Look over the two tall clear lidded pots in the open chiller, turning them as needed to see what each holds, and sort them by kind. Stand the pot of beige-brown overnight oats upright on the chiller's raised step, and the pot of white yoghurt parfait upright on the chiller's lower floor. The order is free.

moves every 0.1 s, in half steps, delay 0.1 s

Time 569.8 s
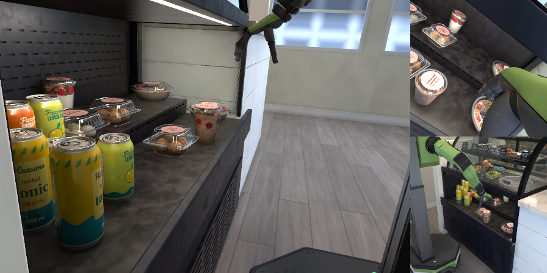C518 R541515495500600500404500527096t515488623i521606624m504606625r487607622e614414500

hold
R505502493498500499500
R513508482494502498500
R524514466487502498500
R536520452481502496500
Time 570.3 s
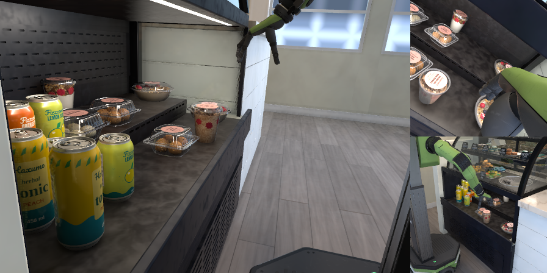C518 R542516492501600497404502528096t515488623i521606624m504606625r487607622e615414499

R544520445476504495500
R547520445476504495500
R539514452481504496500
R529510466485502497500
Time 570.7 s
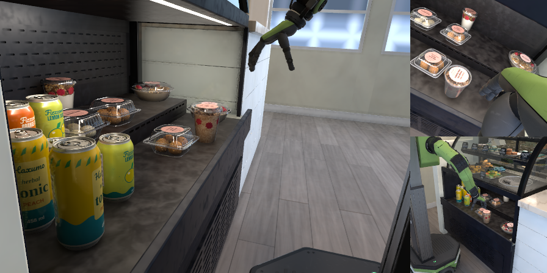C518 R552520481503598481405509529096t515488623i521606624m504606625r487607622e619415498

R517504480
R507502493497500498500
R501500498
hold
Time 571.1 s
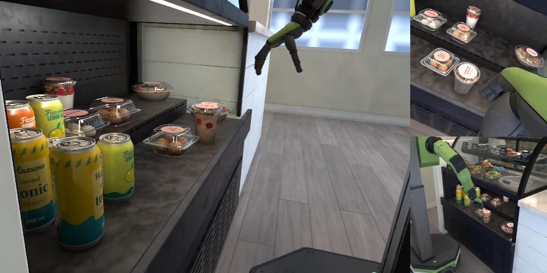C518 R555521477505597476405512529096t515488623i521606624m504606625r487607622e620415497

hold
R500502500
R500506500
R500514500e501514498
R500520500e501522498
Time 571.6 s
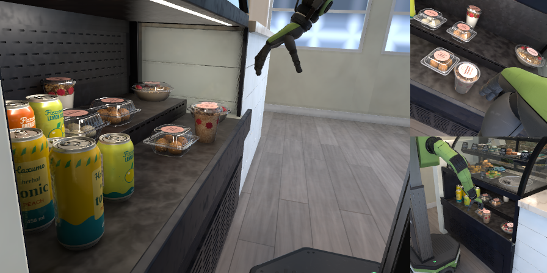C518 R555522477505597476405512529096t515488623i521606624m504606625r487607622e620416497

R498528499e501530498
R498534499e500536500
R498540499e500542500
R500546500e504546498
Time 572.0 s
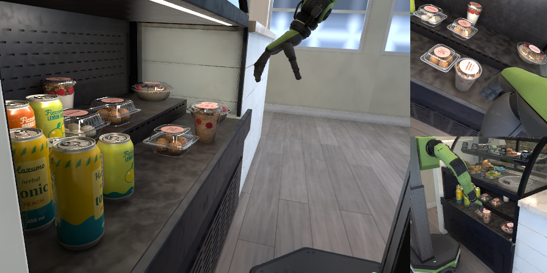C518 R555527477505597476405512529096t515488623i521606624m504606625r487607622e620421497

R500552500e509552494
R497556500e515558489
R497556500e514556490
R496552499e504548498
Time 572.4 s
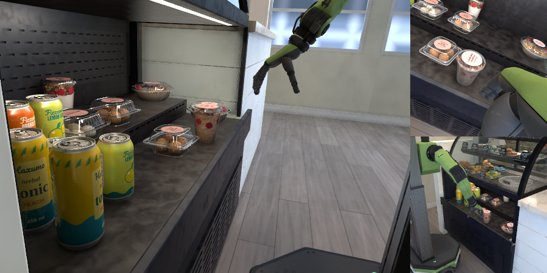C518 R555538477504597476405511529096t515488623i521606624m504606625r487607622e622432496

R496552499e501546498
R496554499e504548498
R497552498e504548498
R495552497e501546498
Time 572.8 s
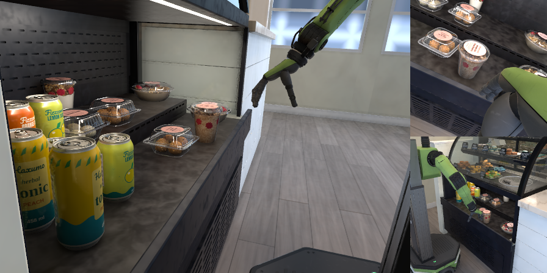C518 R555548477503597476405511530096t515488623i521606624m504606625r487607622e622443496

R494550498e500546500
R496552499e501546498
R496552499e503548500
R497552498e504548498
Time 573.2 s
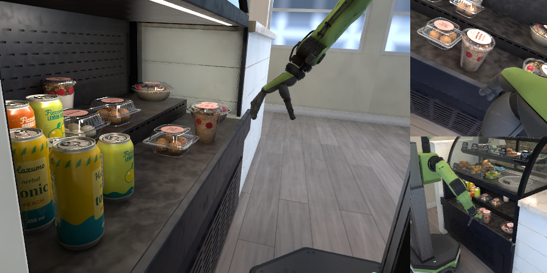C518 R555558477503597476405511530096t515488623i521606624m504606625r487607622e622453496

R496554499e505548496
R496554499e505548496
R496550499e500546500
R494550498e500546500
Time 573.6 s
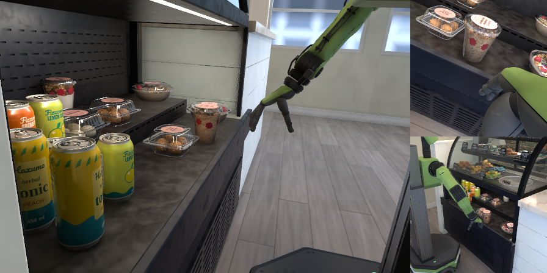C518 R555568477503597476405510530096t515488623i521606624m504606625r487607622e622463495

R494552498e503546500
R497554498e505548496
R497554498e504548498
R496552499e503548500
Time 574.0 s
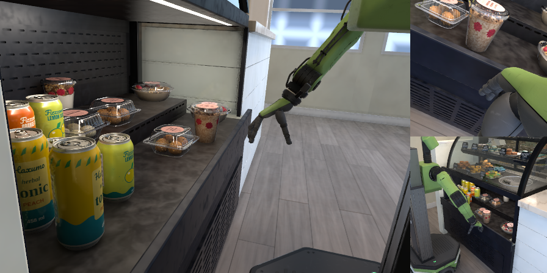C518 R555578477503597476405511530096t515488623i521606624m504606625r487607622e622473496

R496552499e501546498
R496550499e500546500
R496554499e504548498
R496552499e501546498
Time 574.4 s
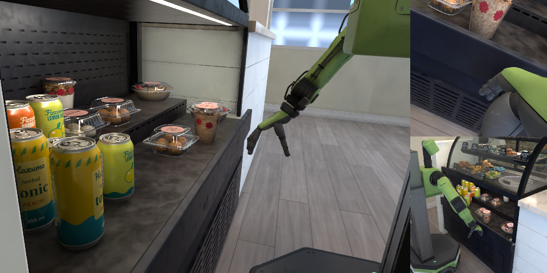C518 R555588477503597476405511530096t515488623i521606624m504606625r487607622e622483496

R494552498e501546498
R495552497e501546498
R497554498e505548496
R496550499e500546500
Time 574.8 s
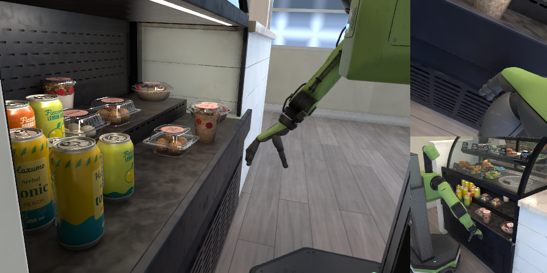C518 R555598477503597476405511530096t515488623i521606624m504606625r487607622e622493496

R496552499e501546498
R496552499e501546498
R497550498e501546498
R496546499e495542504
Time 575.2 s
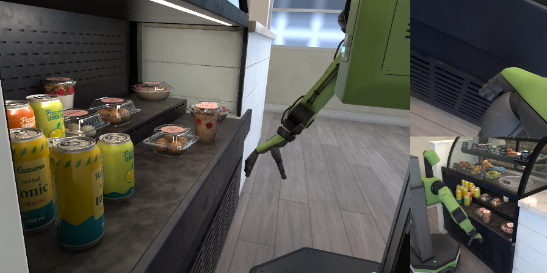C518 R555608477503597476405511530096t515488623i521606624m504606625r487607622e622503496

R496542499e488536506
R497532498e491530506
R498524499e497524500
R500514500e501516498
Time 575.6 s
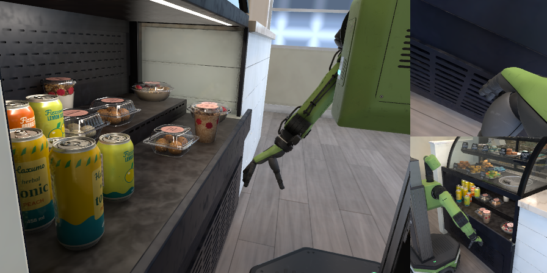C518 R555616477505597476405512529096t515488623i521606624m504606625r487607622e620510497

R500508500e501510498
hold
hold
hold
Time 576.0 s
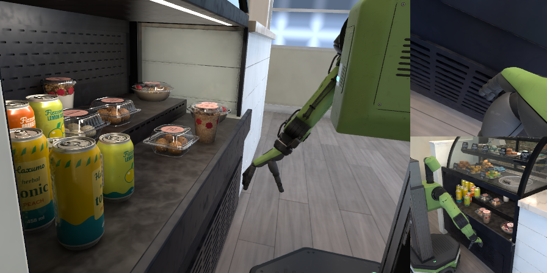C518 R555618477505597476405512529096t515488623i521606624m504606625r487607622e620513497

R502502504494498501500
R503502507489494505500
R504502512484490506500
R506498516477488508500
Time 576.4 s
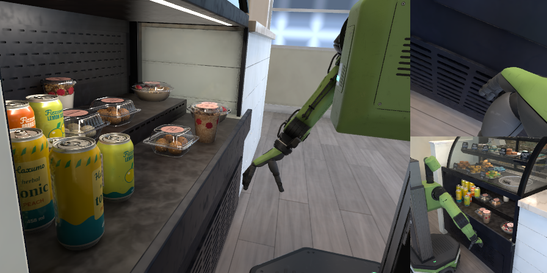C518 R555619477504596471404511526096t515488623i521606624m504606625r487607622e619512497

R508492520471486509500
R511482523471484509500
R514474525470484511500
R519464526469484510500
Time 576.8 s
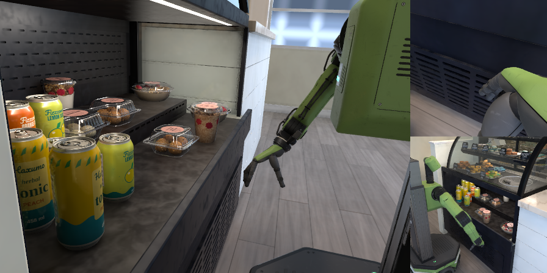C518 R557616481502588453401509513096t515488623i521606624m504606625r487607622e616510499

R520456527467484511500
R520448527469484512500
R522438528468484514500
R522430531468486514500
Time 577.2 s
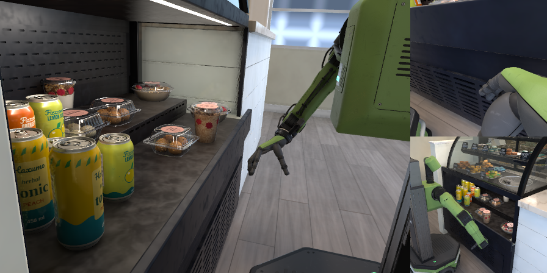C518 R561606487501576434400502500096t515488623i521606624m504606625r487607622e614509500

R520420531468486514500
R517412532466486513500
R508404533466486513500
R501398533468488514500
